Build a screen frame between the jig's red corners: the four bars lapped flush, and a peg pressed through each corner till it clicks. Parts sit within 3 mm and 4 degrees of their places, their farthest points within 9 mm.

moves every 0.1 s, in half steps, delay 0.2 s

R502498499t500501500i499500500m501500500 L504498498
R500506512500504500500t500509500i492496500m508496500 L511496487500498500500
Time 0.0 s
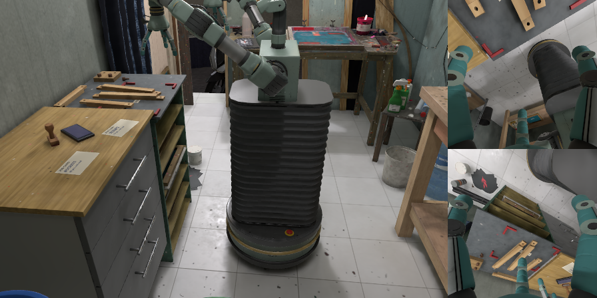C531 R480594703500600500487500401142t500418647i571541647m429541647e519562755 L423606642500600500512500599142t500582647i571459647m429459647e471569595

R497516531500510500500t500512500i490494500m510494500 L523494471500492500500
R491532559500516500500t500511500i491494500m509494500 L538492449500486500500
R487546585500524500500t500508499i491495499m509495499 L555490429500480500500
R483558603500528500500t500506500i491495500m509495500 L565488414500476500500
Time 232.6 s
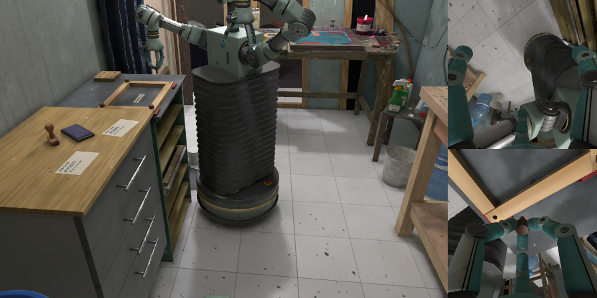C531 R407643702498600500461499592015t500484645i514508645m488507645e384590770 L512597623500600500401500516142t500582647i571459647m429459647e571575620

R542548489i476485483m523486484
R513538499
hold
hold
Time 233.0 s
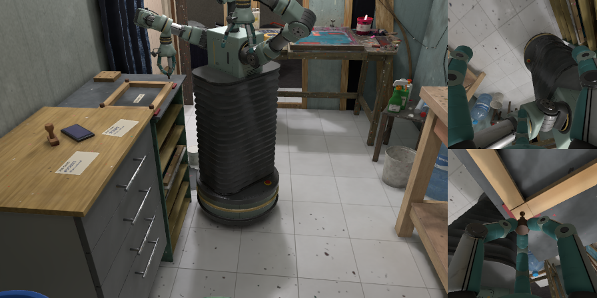C531 R420650697499600500461499592015t500484645i514508645m488507645e385593758 L512597622500600500401500516142t500582647i571459647m429459647e571575620

hold
R501498502
hold
R497506504501500497500
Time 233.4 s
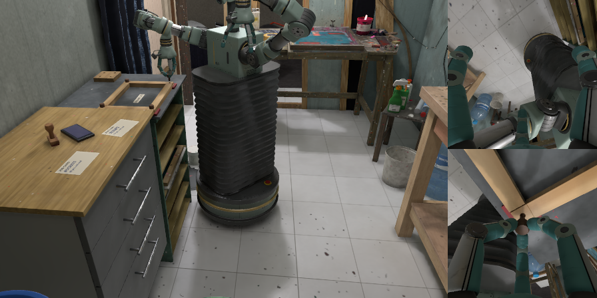C531 R420652698499600500461499592015t500484645i514508645m488507645e384594757 L512597623500600500401500516142t500582647i571459647m429459647e571575620

R497512504
R497518504501502497500
R499516503
hold
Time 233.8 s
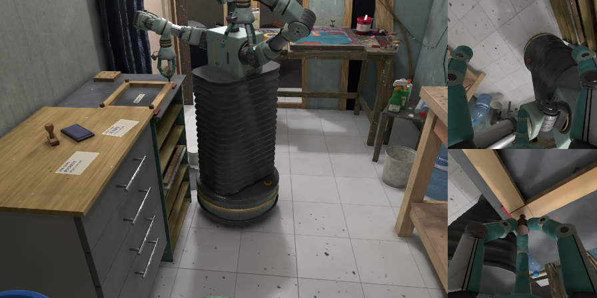C531 R420653698500600501461499592015t500484645i514508645m488507645e384595757 L512597623500600500401500516142t500582647i571459647m429459647e571575620

R502504504
hold
hold
R499498503
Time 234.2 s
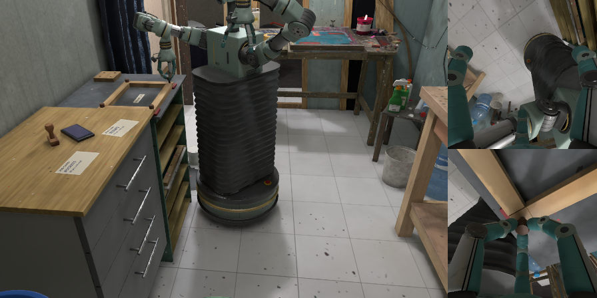C531 R420655698501600501462499592015t500484645i514508645m488507645e383597757 L512597623500600500401500516142t500582647i571459647m429459647e571575620

hold
hold
Rm522485484
R499498503
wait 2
R499504503
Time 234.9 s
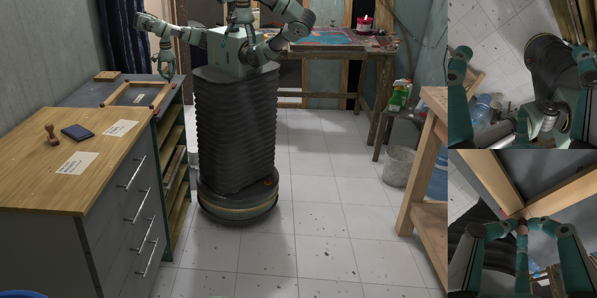C531 R420656698501600501462499592015t500484645i514508645m488507645e383597757 L512597623500600500401500516142t500582647i571459647m429459647e571575620

R499512503
R500518504
R500522504
R499528503
R499526503
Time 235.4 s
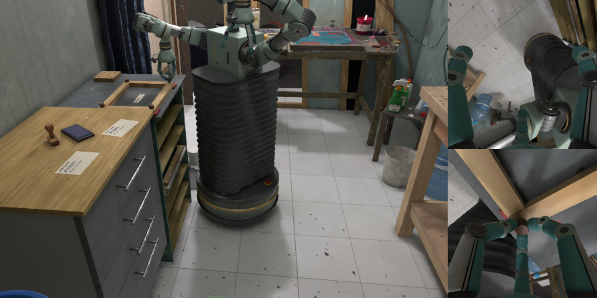C531 R420657697501600501462500592015t500484645i514508645m488507645e383598757 L512597623500600500401500516142t500582647i571459647m429459647e571575620

R500530504
R500532504i475486483m524487483
R498530505
R497520504
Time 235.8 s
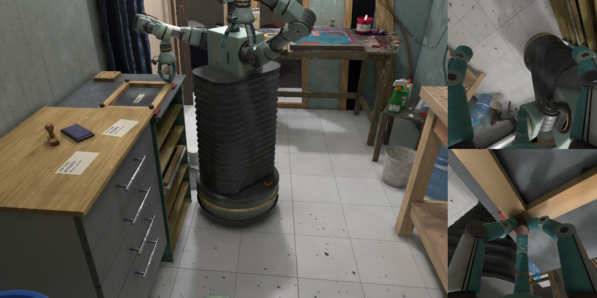C531 R420659697500600500462500592015t500484645i514508645m488507644e382600757 L512597623500600500401500516142t500582647i571459647m429459647e571575620

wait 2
R497510504
R497500504t500514493i481488489m519489489
R497498504t500505498i493496497m507496497
Rt500499500i500501500m500501500
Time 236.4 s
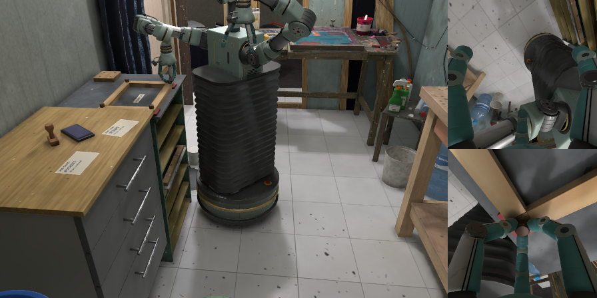C531 R420660697500600500462500592014t500484645i513509645m488507644e382601757 L512597623500600500401500516142t500582647i571459647m429459647e571575620

Rt500498500i501501500m499501500
Rt500497499i502502499m498501499
R502500504t500497500i503502500m497502500
Rt500494501i506503501m494504501
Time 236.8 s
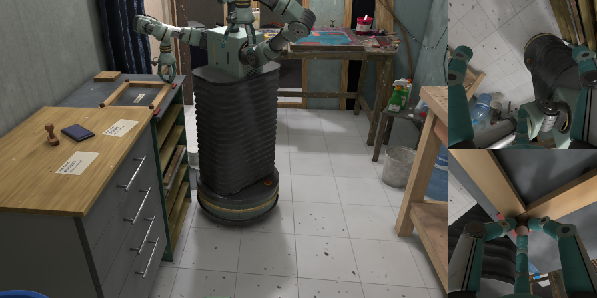C531 R420660698501600501462500592019t500482645i514510645m486508645e382600757 L512597623500600500401500516142t500582647i571459647m429459647e571575620

Rt500492501i506502501m494504501
Rt500491502i507502502m495503501
Rt500493502i506502502
R499496503t500494502i505502502
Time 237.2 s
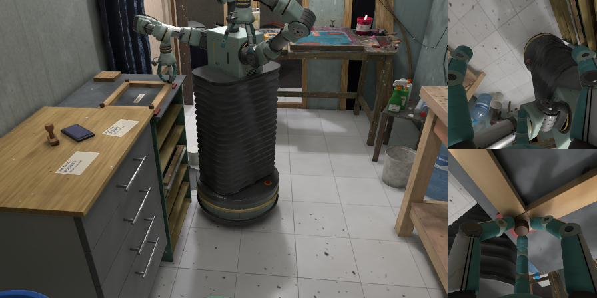C531 R420660698500600501462500592028t500477645i518512645m481511646e382600757 L512597623500600500401500516142t500582647i571459647m429459647e571575620

R499482503i505502502
R499462503t500491501i509505501m495503501
R501432502t500488500i512507500m487507501
R502410504t500483499i516510499m481511500
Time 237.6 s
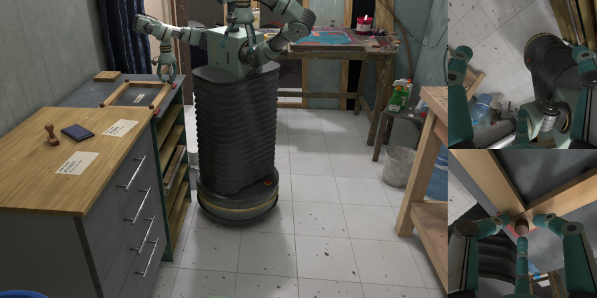C531 R420659698500600501462499592039t500470647i524513647m478513646e382600757 L512597623500600500401500516142t500582647i571459647m429459647e571575620

R502396504t500479499i520512499m477513500
R502398504t500484499i516510499m482510499
R501414502t500490500
R501434502m495503500
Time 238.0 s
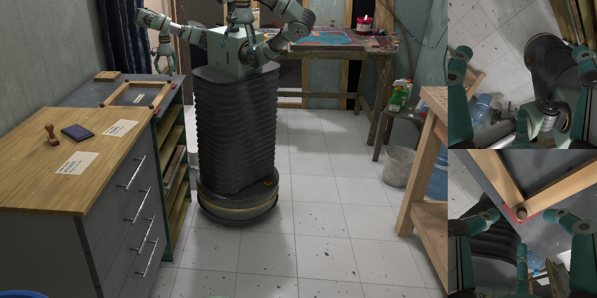C531 R420646698500600501462500592077t500452647i540523647m461522647e385591759 L512597623500600500401500516142t500582647i571459647m429459647e571575620

R499460503
hold
hold
hold
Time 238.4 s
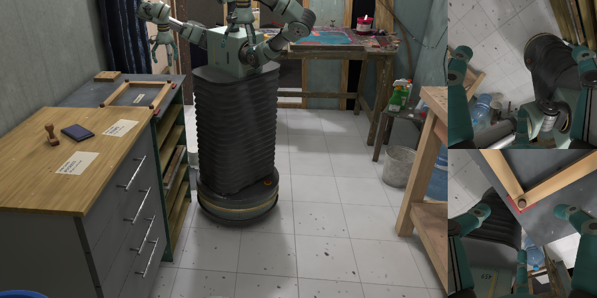C531 R420633698501600501462500592100t500442647i550529646m450529647e389584760 L512597623500600500401500516142t500582647i571459647m429459647e571575620

hold
hold
hold
R502498504
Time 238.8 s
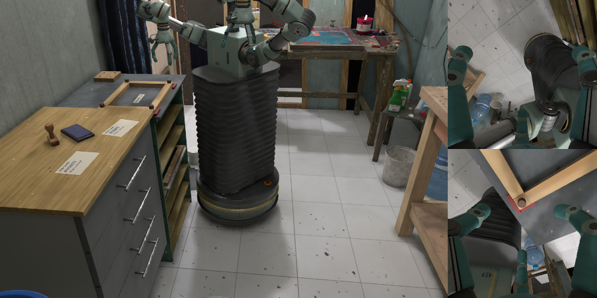C531 R420633698501600501462499592100t500442647i550529646m449529647e389583760 L512597623500600500401500516142t500582647i571459647m429459647e571575620

hold
hold
hold
hold
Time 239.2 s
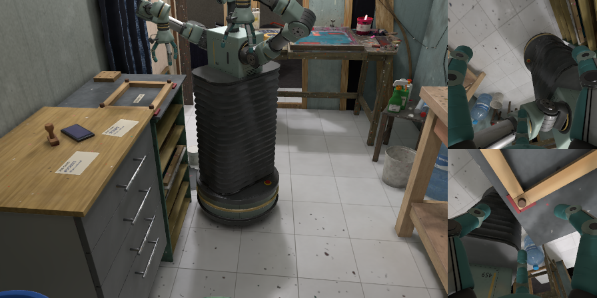C531 R420633698500600501462499592100t500442647i550529646m449529647e389583760 L512597623500600500401500516142t500582647i571459647m429459647e571575620

done
